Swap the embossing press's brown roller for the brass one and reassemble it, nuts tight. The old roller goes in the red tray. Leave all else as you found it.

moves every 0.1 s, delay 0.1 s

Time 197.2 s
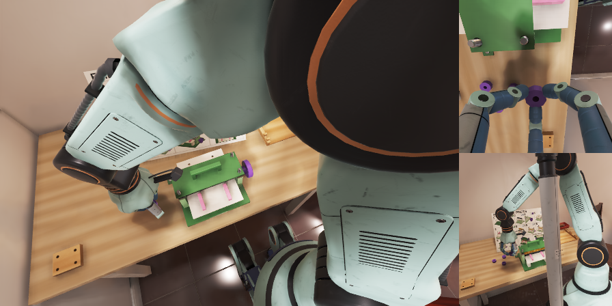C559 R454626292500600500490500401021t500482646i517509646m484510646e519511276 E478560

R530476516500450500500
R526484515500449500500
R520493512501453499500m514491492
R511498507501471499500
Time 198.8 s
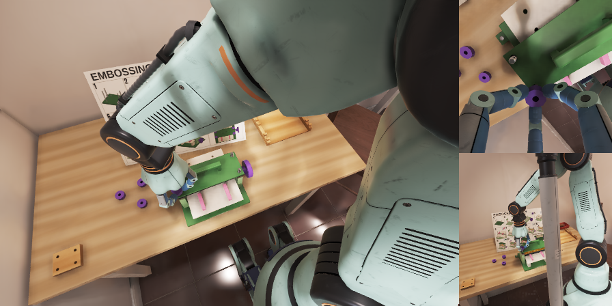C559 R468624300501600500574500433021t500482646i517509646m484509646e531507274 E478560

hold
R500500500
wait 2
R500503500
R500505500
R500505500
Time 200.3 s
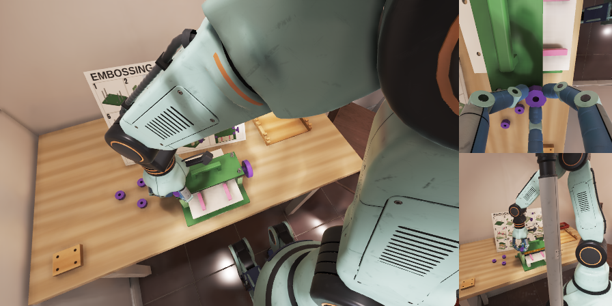C559 R468627300500600500471500404021t500482646i517509646m484509646e529507275 E478560

R500501500499559500500
R500501500499559500500
R500501500500558500500t500512494m513491493
R500502500500558500500
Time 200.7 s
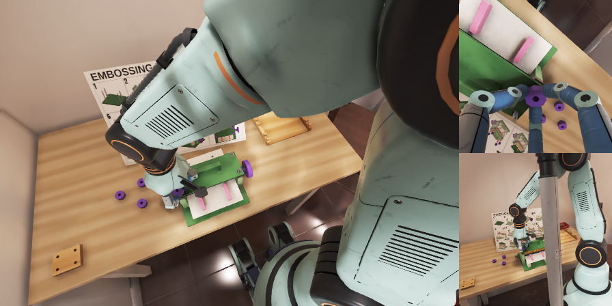C559 R468627300500600500407500462021t500482646i517509646m484509646e529507275 E478560

R500501500500558500500
R500501500500558500500
R500501499500558500500
R500501499500557500500
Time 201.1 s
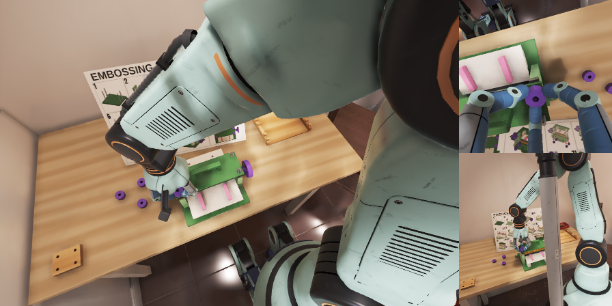C559 R468627300500600501412500547021t500482646i517509646m484509646e529507275 E478560

R500501500500558500500
R500501500500558500500
R500501499500558500500
R500501499500558500500
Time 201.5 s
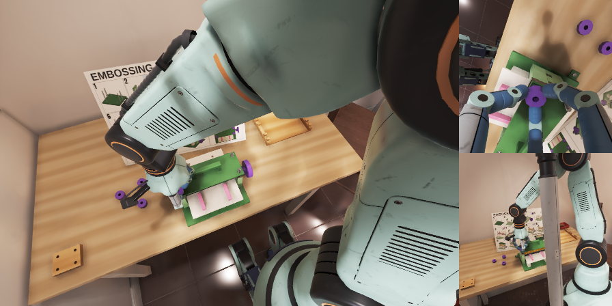C559 R468627300501600501480500598021t500482646i517509646m484509646e529507275 E478560

R500501500500558501500
R499501500500559501500
R499501500500558500500
R499501500500558500500
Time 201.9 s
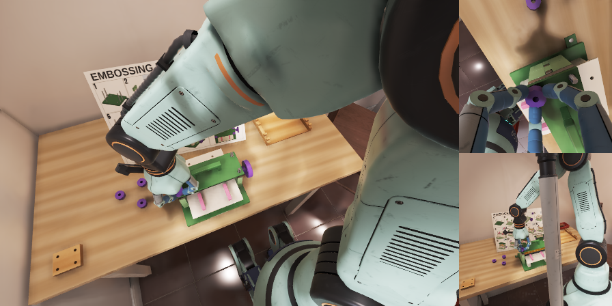C559 R468627300500600500563500577021t500482646i517509646m484509646e529507275 E478560

R499501500500558500500
R499501500500558500500
R499501500500555500500t500509496i488493494m510493495
R500501500500535500500t500503499i496498499m504498499
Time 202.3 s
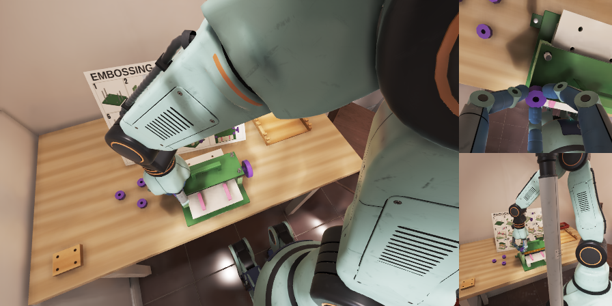C559 R468627300500600500600500501021t500482646i517509646m484509646e529507275 E478560

R500500500500513500500t500499500i501500500m499500500
R500500500500502500500t500497500i502502500m497501500
R500500500500494500500t500495500i504503500m496502500
R500498501500474500500t500494500i505504500m495503500
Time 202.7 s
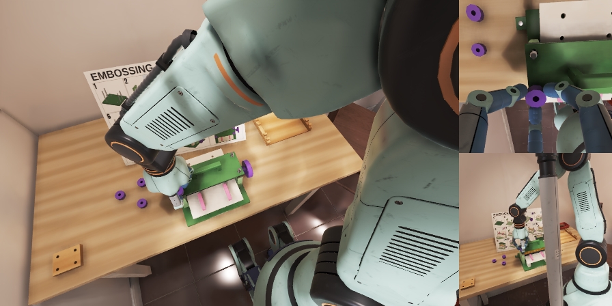C559 R468627299500600500598500481026t500479646i519510646m482510646e529507275 E478560

R500497501500453500500i505504500
R500497500500444500500i503502500
R500499500500442500500i501500500
R500500500500442500500
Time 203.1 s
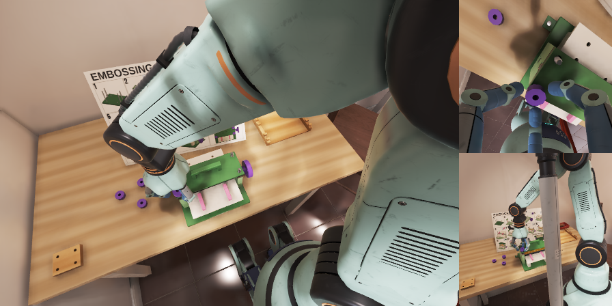C559 R468626300500600500587500549037t500474646i523514646m477513646e530507274 E478560

R500500500500442500500
R500500500500443500500
R500500500500442500500
R500500500500442500500
